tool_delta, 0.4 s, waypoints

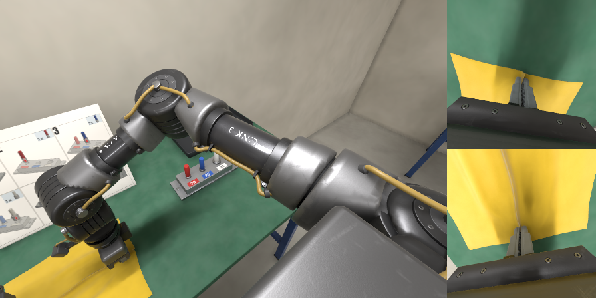R -271 574 209, 0 100 0, -64 0 77, 2. L -450 574 64, 0 100 0, -63 -1 77, 3. Base. Camera 587, 0 67 74, 100 0 0

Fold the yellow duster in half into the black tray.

R500502445500500500502 L501502445500500500503 B500500500
